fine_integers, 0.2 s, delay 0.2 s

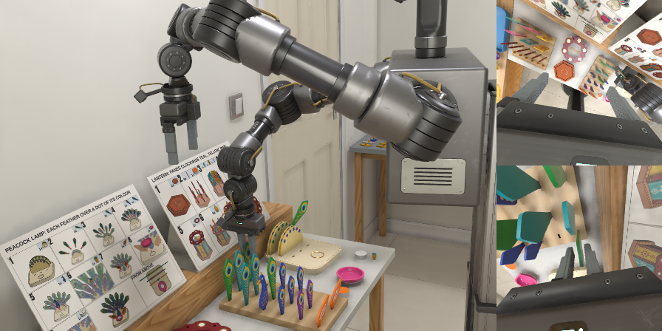R 531 -160 862, -2 -9 -100, 97 -25 0, 20. L 584 113 1245, 0 0 -100, 0 -100 0, 110. Base. Camera 100 1225 1571, 27 -92 -29, -96 -27 -6
53079,-15957,86245,24423,18860,-1103,2003,58417,11308,124491,-31415,0,7,11000,0,0,0

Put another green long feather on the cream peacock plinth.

53100,-15958,86225,24417,18862,-1095,238,58419,11299,124485,-31417,3,7,11000,-2,0,-4
